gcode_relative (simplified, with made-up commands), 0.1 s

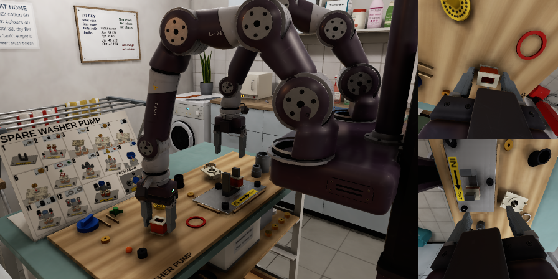R 409 -59 141, 0 0 -100, 98 18 0, 80. L 392 286 36, 0 0 -100, -96 -27 0, 62. Base. Camera -159 744 482, 61 -74 -29, -77 -63 -1

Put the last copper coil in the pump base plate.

T1 G91 G1 X16.5 Y-10.7 Z-1.1 A-0.2 B-0.3 C3.7 S80.0
T2 G91 G1 X0.6 Y-0.3 Z-0.4
